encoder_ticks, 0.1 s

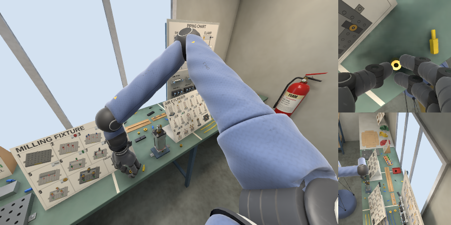R joints 113 18 -119 131 -60 3 -33, 517 -9 28, 0 0 -100, -62 -79 0, 5, tips 0 -14 175, 15 16 178, -15 10 177. Torso joints 639. Base. Camera 135 -45 633, 73 -39 -57, -47 -88 0
3332,2247,695,3540,1366,2083,1673,5,0,-14,175,15,16,178,-15,10,177,639,0,0,2048

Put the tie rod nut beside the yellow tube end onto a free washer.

3363,2256,709,3548,1362,2118,1677,0,0,-8,172,15,7,175,-15,7,175,640,0,0,2048
